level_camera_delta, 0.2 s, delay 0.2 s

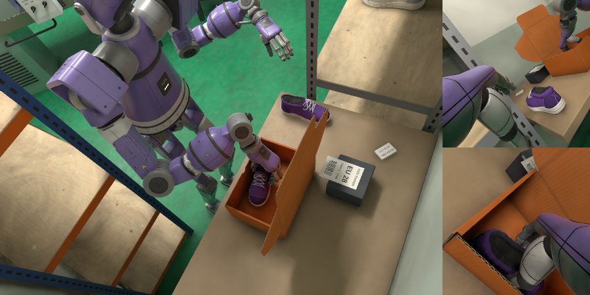R -90 1009 452, -28 95 -14, 89 20 -41, 49, tips 15 14 125, 21 79 126, 4 78 125, -13 79 121. L -4 927 882, 26 85 -46, -41 53 74, 96, tips 15 12 123, 21 -106 124, 4 -106 125, -12 -107 122. Base. Camera 1063, -20 85 48, 97 23 0

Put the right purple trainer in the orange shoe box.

R501452500498500495498t500501500i500499500m500500500r500500500 L500500500t500500500
